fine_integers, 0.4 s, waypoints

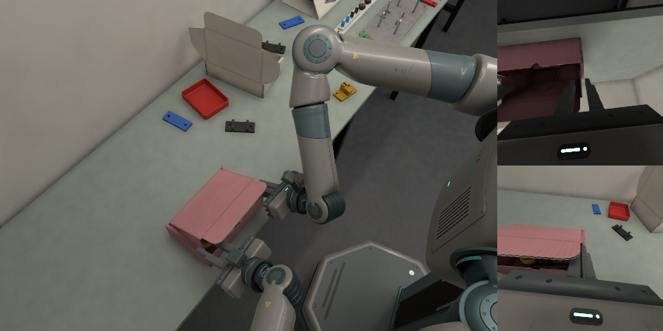R 565 22 908, 81 -18 -56, -25 -97 -5, 2. L 583 234 927, 81 -18 -56, 19 98 -4, 25. Base. Camera 369 465 1825, 21 -47 -86, -91 -42 1
56483,2232,90772,26879,-3826,14303,172,58321,23445,92732,1893,21605,-1509,2522,0,0,0

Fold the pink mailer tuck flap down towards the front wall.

56496,2241,90782,26855,-3850,14377,44,58261,28066,95113,4008,22257,-2056,4572,8,-4,0
